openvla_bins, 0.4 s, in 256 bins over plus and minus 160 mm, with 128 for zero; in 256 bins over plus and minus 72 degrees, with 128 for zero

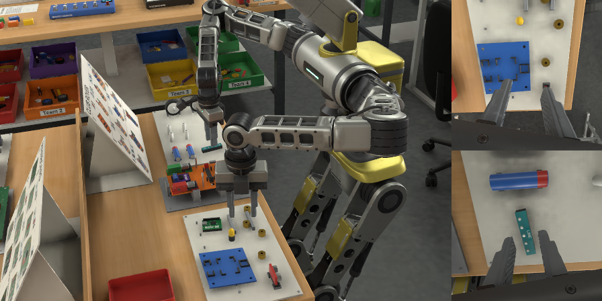R -44 -35 1793, 5 85 52, -39 -47 79, 30. L 38 136 1296, 5 85 53, 100 -3 -4, 38. Base. Camera 948, -5 -85 -53

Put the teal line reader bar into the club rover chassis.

128 143 137 128 128 128 70 128 128 128 128 128 128 88 128 128 128
